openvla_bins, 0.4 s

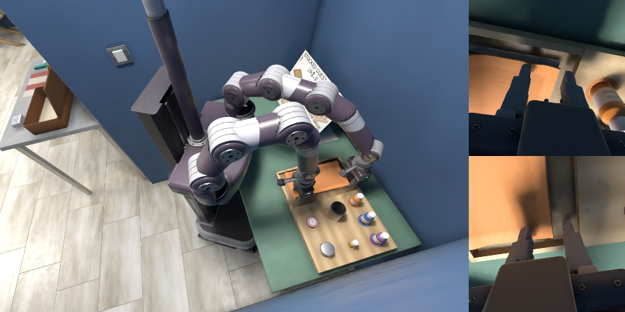R 276 160 963, 9 54 84, 27 80 -54, 40. L 502 101 979, 8 54 84, 27 80 -54, 40. Base. Camera 973, -7 -54 -84

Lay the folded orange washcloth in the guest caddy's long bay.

120 102 88 128 128 127 116 121 102 90 128 128 128 118 128 128 128
